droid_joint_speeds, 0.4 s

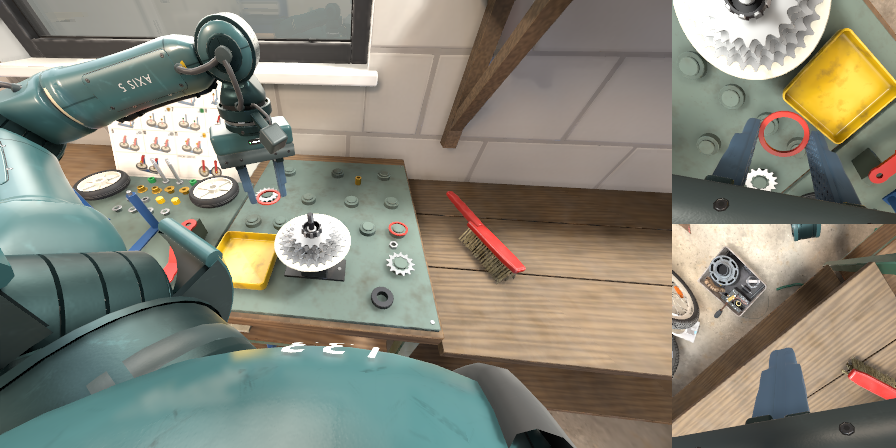R joints 134 62 -109 117 -63 100 -127, 361 -268 194, 0 0 -100, 0 100 0, 0. L joints 136 82 -113 129 -71 104 -75, 305 331 141, 0 1 -100, -83 55 1, 43. Torso joints 290. Base. Head 33 45. Camera 97 45 390, 59 39 -71, 55 -84 0

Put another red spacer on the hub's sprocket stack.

[0.00, 0.00, 0.00, 0.00, 0.00, 0.00, 0.00, 1.00, 0.04, -0.62, 0.28, 0.03, 0.49, -0.17, 0.60, 0.71, 0.000, 0.000, 0.000, 0.000, 0.00, 0.00]
